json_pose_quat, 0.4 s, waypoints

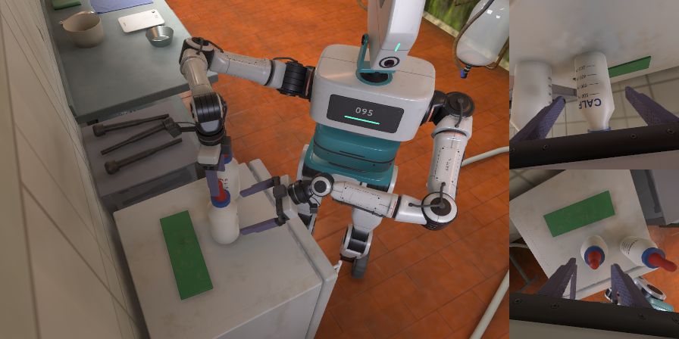R 445 -333 1139, 0 0 -100, -97 -23 0, 76. L 421 -268 976, 31 -81 -50, 93 36 0, 128. Base. Camera 1002 -19 1942, -60 -22 -77, -33 94 -1
{"right": {"position": [0.445, -0.333, 1.139], "rotation": [0.002, -0.783, 0.621, 0.002], "gripper": 0.076}, "left": {"position": [0.421, -0.268, 0.976], "rotation": [0.412, 0.491, 0.713, -0.284], "gripper": 0.128}, "base": [0.000, 0.000, 0.000]}

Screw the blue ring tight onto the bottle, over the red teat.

{"right": {"position": [0.445, -0.333, 1.165], "rotation": [0.000, -0.783, 0.621, 0.002]}, "left": {"position": [0.413, -0.245, 0.981], "rotation": [0.411, 0.492, 0.713, -0.284]}}
